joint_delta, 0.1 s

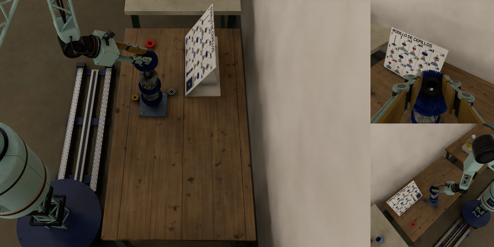R joints 41 44 141 24 -56 3, 504 -556 423, 32 -71 -63, -91 -41 0, 45. Torso joints 341. Base. Camera -522 -760 1712, 47 1 -88, 1 -100 -1

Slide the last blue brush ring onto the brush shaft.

R500512498496491505490 B500500500
